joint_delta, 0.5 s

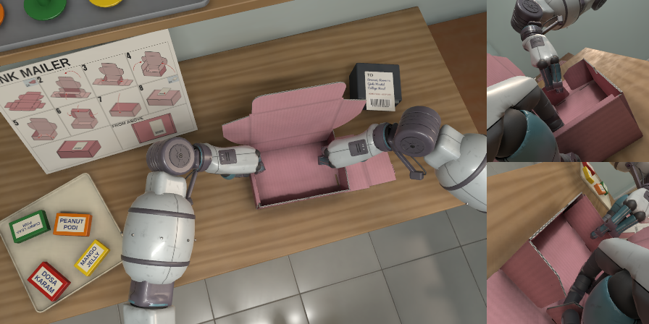R joints 96 39 -63 88 87 -62 -55, 840 -110 37, 32 -2 -95, 4 100 -1, 0, tips 24 46 133, 28 64 135, 9 56 78. L joints 97 31 -58 62 115 -79 -76, 857 116 46, 0 -30 -95, 10 95 -30, 0, tips 23 -45 152, 24 -72 154, 9 -57 77. Torso joints 383. Camera 619 225 1007, 26 -10 -96, -29 -96 2

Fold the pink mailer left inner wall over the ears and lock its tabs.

R502495499492501498495501t501513494i503487492m500500500 L488489494476495499484500t499495499i501505498m500501501 T499
